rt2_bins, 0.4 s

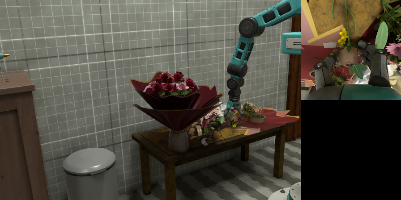R 481 115 45, 13 -6 -99, 71 70 6, 49, tips 0 -35 121, 19 23 123, 0 29 123, -19 28 123. Camera -714 1235 604, 86 -43 -25, -46 -89 -6

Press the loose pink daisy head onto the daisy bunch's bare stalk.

0 128 128 125 129 129 128 172 128 126 128 128 128 128 128 131 129 128 130 129
